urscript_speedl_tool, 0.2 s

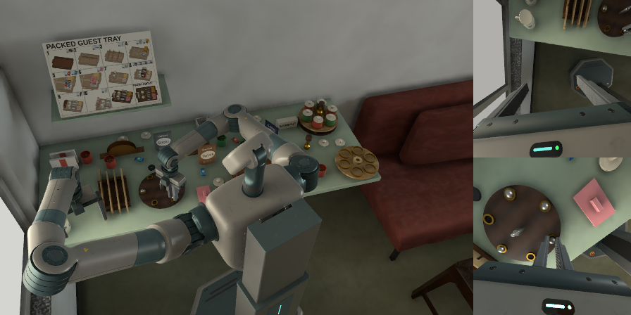R -225 1516 1095, 0 100 0, 82 0 -57, 16. L -482 1268 785, 0 100 0, 84 0 54, 128. Base. Camera 1558, 3 75 66, 100 -4 0

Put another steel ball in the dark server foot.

speedl(in_tool([0.001, 0.002, 0.021, 0.00, 0.00, 0.00]), a=5) # right
rq_move(232) # right
speedl(in_tool([0.000, 0.000, 0.000, 0.00, 0.00, 0.00]), a=5) # left
rq_move(0) # left
set_base([0.000, 0.000, 0.00])
